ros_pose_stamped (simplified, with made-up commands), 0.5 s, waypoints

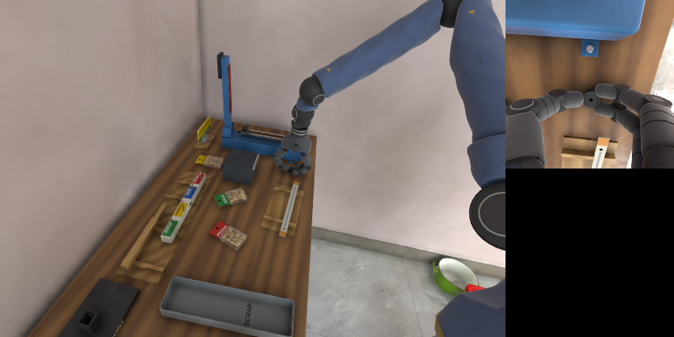R 330 -795 7, 1 0 -100, -92 39 -1, 15, tips 0 -20 158, 15 17 160, -15 17 160. Base. Camera 683 -2 679, -19 -76 -62, -98 18 7
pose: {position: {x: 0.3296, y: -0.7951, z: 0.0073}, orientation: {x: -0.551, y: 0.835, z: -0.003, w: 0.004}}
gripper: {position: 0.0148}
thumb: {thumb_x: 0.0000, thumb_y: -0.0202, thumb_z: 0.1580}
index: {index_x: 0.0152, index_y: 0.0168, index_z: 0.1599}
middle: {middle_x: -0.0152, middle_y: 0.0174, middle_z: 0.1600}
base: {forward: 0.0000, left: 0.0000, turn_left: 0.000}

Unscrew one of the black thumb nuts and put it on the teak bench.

pose: {position: {x: 0.3299, y: -0.7948, z: 0.0037}, orientation: {x: -0.551, y: 0.835, z: -0.003, w: 0.004}}
gripper: {position: 0.0002}
thumb: {thumb_x: 0.0000, thumb_y: -0.0151, thumb_z: 0.1558}
index: {index_x: 0.0152, index_y: 0.0114, index_z: 0.1577}
middle: {middle_x: -0.0152, middle_y: 0.0115, middle_z: 0.1571}
base: {forward: -0.0001, left: 0.0000, turn_left: 0.000}
